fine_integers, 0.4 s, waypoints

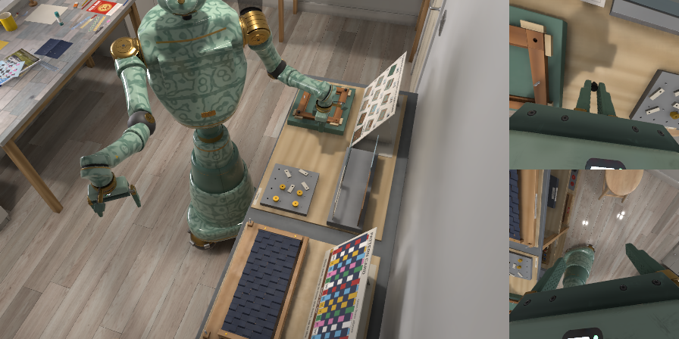R 576 -360 403, 0 1 -100, 0 -100 -1, 110. L 207 476 122, 0 -1 -100, 83 -56 1, 12. Base. Camera 1413 -76 1510, -61 12 -79, 26 96 -6
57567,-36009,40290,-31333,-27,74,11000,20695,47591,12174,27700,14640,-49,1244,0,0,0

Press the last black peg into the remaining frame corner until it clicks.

57595,-36032,40268,-31341,-27,77,11000,14341,56349,11954,27701,14641,-54,744,20,-1,2
